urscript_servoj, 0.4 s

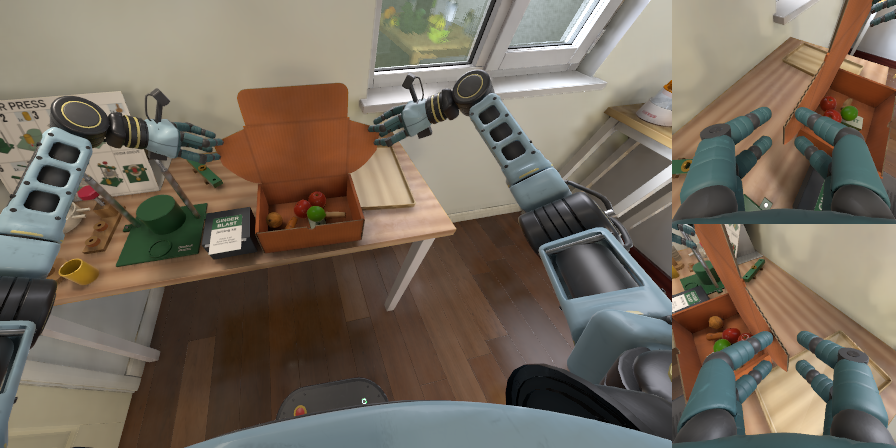R joints 64 37 -39 62 95 -68 41, 683 -206 232, 45 69 -56, 84 -55 0, 24, tips 19 -19 131, 19 21 131, -19 21 131, -19 -22 131. L joints 61 38 -35 66 92 -69 44, 676 216 234, 47 -68 -56, -82 -57 0, 24, tips 19 19 131, 19 -21 131, -19 -22 131, -19 20 131. Torso joints 672. Base. Camera 130 -11 566, 61 -9 -78, -15 -99 0
servoj([1.1232, 0.6472, -0.6887, 1.0801, 1.6591, -1.1948, 0.7227]) # right
rq_move(200) # right
set_thumb([0.019, -0.019, 0.131]) # right
set_index([0.019, 0.021, 0.131]) # right
set_middle([-0.019, 0.021, 0.131]) # right
set_ring([-0.019, -0.022, 0.131]) # right
servoj([1.0625, 0.6712, -0.6122, 1.1529, 1.6105, -1.2061, 0.7672]) # left
rq_move(201) # left
set_thumb([0.019, 0.019, 0.131]) # left
set_index([0.019, -0.021, 0.131]) # left
set_middle([-0.019, -0.022, 0.131]) # left
set_ring([-0.019, 0.020, 0.131]) # left
set_torso([0.672])
set_base([0.000, 0.000, 0.0000])

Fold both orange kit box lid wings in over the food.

servoj([1.0854, 0.6254, -0.7034, 1.1172, 1.6312, -1.1394, 0.7494]) # right
rq_move(230) # right
set_thumb([0.019, -0.013, 0.131]) # right
set_index([0.019, 0.014, 0.131]) # right
set_middle([-0.019, 0.017, 0.131]) # right
set_ring([-0.019, -0.014, 0.131]) # right
servoj([1.0237, 0.6485, -0.6266, 1.1876, 1.5815, -1.1521, 0.7928]) # left
rq_move(232) # left
set_thumb([0.019, 0.015, 0.131]) # left
set_index([0.019, -0.011, 0.131]) # left
set_middle([-0.019, -0.014, 0.131]) # left
set_ring([-0.019, 0.011, 0.131]) # left
set_base([0.000, 0.000, 0.0001])
